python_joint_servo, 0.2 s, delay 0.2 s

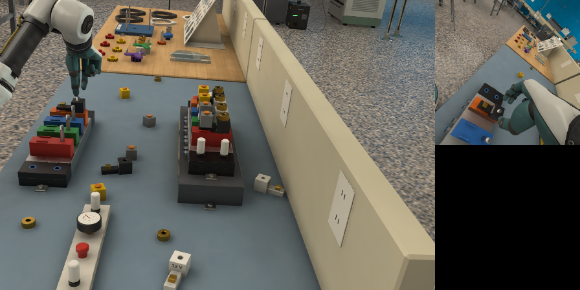R joints 31 43 110 71 -99 -22, 485 -321 133, -2 0 -100, 66 75 -1, 35, tips 15 22 124, 24 72 126, 6 72 125, -10 41 64, -22 39 58. Torso joints 319. Base. Camera -91 -1367 564, 66 62 -44, 71 -69 10
arm.servo_j([0.546, 0.745, 1.924, 1.246, -1.731, -0.382])
arm.gripper.move(0.035)
arm.move_thumb(0.015, 0.022, 0.124)
arm.move_index(0.024, 0.072, 0.126)
arm.move_middle(0.006, 0.072, 0.125)
arm.move_ring(-0.010, 0.041, 0.064)
arm.move_little(-0.022, 0.039, 0.058)
torso.move(0.319)
base.move(0.000, 0.000, 0.000)

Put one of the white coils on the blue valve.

arm.servo_j([0.558, 0.745, 1.925, 1.252, -1.742, -0.374])
arm.gripper.move(0.036)
arm.move_thumb(0.015, 0.021, 0.124)
arm.move_index(0.023, 0.072, 0.126)
arm.move_middle(0.006, 0.072, 0.126)
arm.move_ring(-0.010, 0.040, 0.066)
arm.move_little(-0.021, 0.039, 0.059)
